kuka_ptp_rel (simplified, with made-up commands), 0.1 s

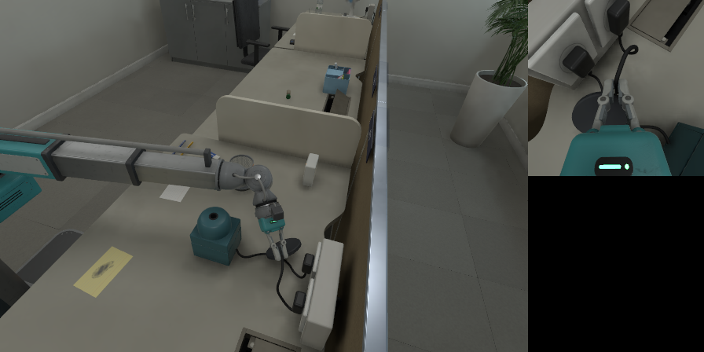R joints 80 195 195 -49 -67 -107, 82 -955 83, -62 -51 -60, -62 78 -2, 5. Torso joints 506. Camera -314 -1021 697, 72 21 -67, 31 -95 3

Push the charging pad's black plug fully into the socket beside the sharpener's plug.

PTP_REL {A1 -0.03, A2 -2.7, A3 -2.7, A4 -1.99, A5 0.49, A6 0.80}
GRIP(0.4)
